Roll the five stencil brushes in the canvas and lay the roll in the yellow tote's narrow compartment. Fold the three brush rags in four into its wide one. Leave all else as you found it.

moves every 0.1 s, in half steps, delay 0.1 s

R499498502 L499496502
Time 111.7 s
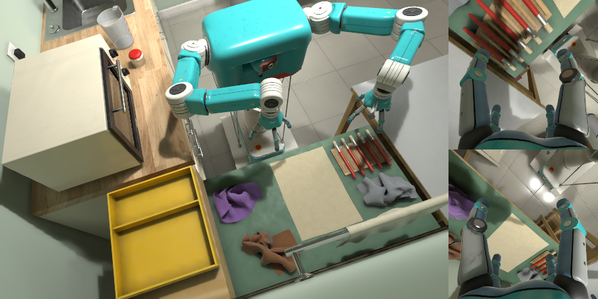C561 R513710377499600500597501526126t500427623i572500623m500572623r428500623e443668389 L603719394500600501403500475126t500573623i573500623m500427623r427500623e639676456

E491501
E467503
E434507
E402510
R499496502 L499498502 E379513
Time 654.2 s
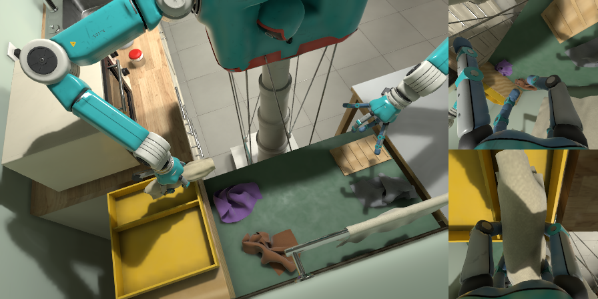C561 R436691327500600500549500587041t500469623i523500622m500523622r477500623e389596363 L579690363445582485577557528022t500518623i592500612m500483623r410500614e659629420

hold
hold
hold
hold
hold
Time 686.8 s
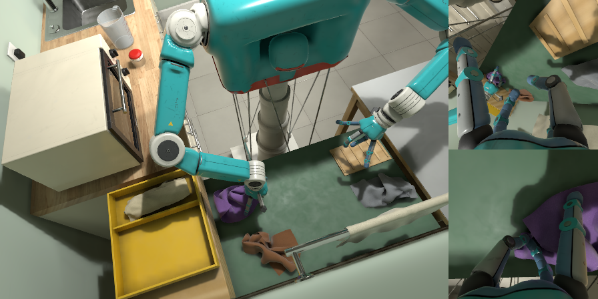C561 R497752333500600500414499552000t500505620i585500618m500514620r425500622e437658339 L579715363445582485577557528022t500518623i592500612m500483623r410500614e658656421

R500490502t500508494m500488494
R502486502t500508494m500488494
R502484502
R502482504
R504478504t500496503i511500491m500501503r479500487
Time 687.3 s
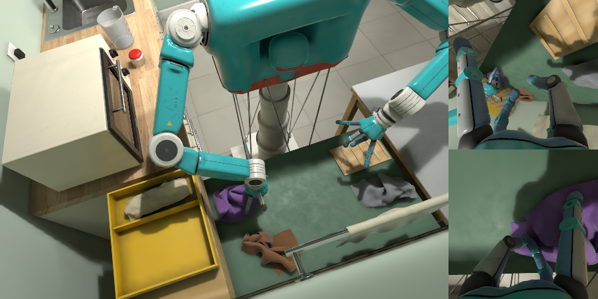C561 R497749334500600500414500552000t500505620i585500618m500514620r425500622e436656339 L579715363445582485577557528022t500518623i592500612m500483623r410500614e658656421

R506476504
R508478506t500492503m500500502
R508480506t500495501m500497501
R508480504i505500496m500495500
R508484504
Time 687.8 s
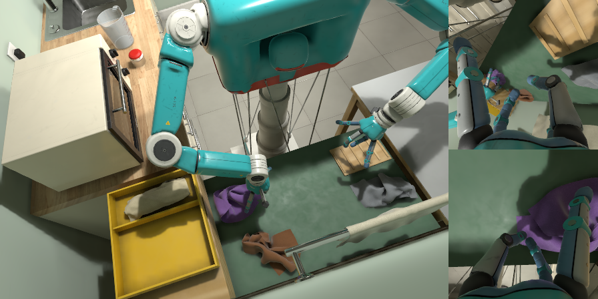C561 R499744335500600500414500552002t500498623i593500612m500513623r404500609e436654337 L579715363445582485577557528022t500518623i592500612m500483623r410500614e658656421

Rm500495500
R500496502m500495500
Rm500495500
Rt500491500m500502499
R498500502t500482501m500511499
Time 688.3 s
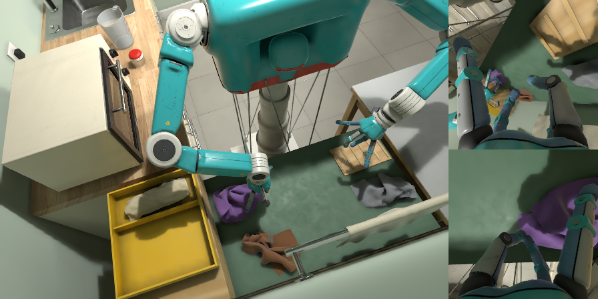C561 R499743335500600500414500552000t500496623i596500609m500508624r404500609e437654337 L579715363445582485577557528022t500518623i592500612m500483623r410500614e658656421

R498502502t500476500m500520500
R496504502t500481500m500520501
R494504502t500488499m500514500
R494504500500498500500
R494504500
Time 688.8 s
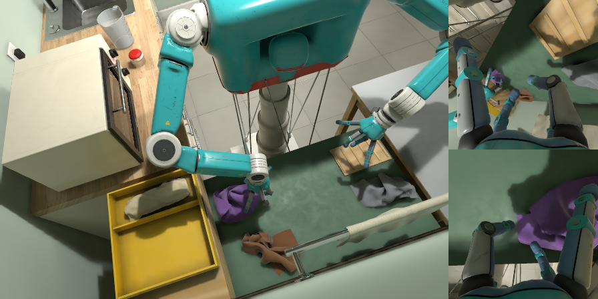C561 R498744335500600500414499551044t500471623i596500609m500529623r404500609e436654338 L579715363445582485577557528022t500518623i592500612m500483623r410500614e658656421

R494504502m500501500
R492504500
R492504500
R494504502498498500500
R496502502
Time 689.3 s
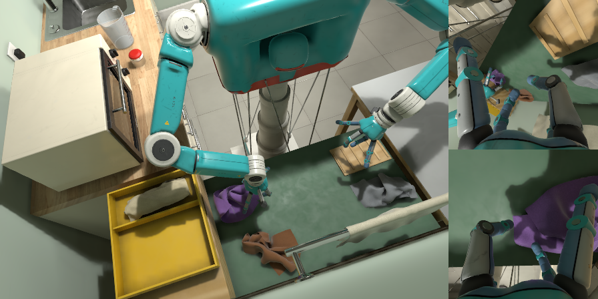C561 R497746335500600500413500550046t500470623i596500609m500530623r404500609e435655338 L579715363445582485577557528022t500518623i592500612m500483623r410500614e658656421

R496502502
hold
hold
R500498500
R500504500
R498510502
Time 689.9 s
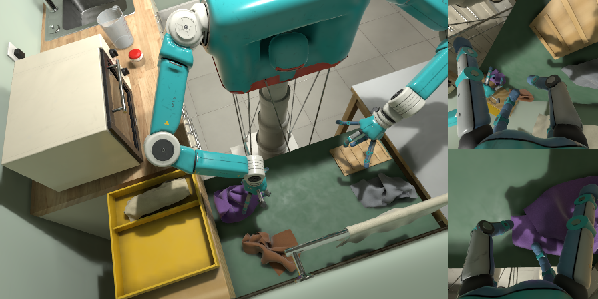C561 R496747335500600500413500550046t500470623i596500609m500530623r404500609e435655338 L579715363445582485577557528022t500518623i592500612m500483623r410500614e658656421

R498512504
R500512502
R500512502
R500510502
R500508500
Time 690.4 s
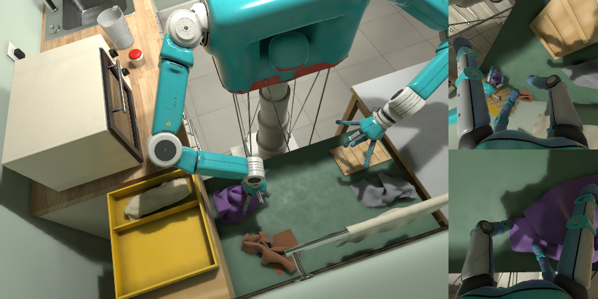C561 R496751335500600500413500550046t500470623i596500609m500529623r404500609e436657339 L579715363445582485577557528022t500518623i592500612m500483623r410500614e658656421

R500508500
hold
hold
Rt500504500m500502502
hold
Rt500504500
